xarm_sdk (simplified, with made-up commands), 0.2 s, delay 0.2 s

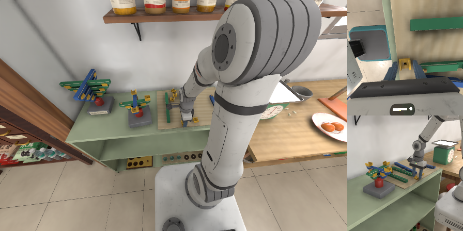R 400 34 30, 1 0 -100, 100 3 1, 42. Base. Camera -1 142 610, 62 -7 -78, -11 -99 0
arm.set_servo_cartesian([400.4, 33.5, 30.3, 179.3, 0.1, 91.6])
arm.set_gripper_position(325)
base.move(0.0, 0.0, 0.0)

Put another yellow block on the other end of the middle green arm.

arm.set_servo_cartesian([400.2, 33.5, 30.4, 179.7, 0.0, 91.6])
arm.set_gripper_position(16)
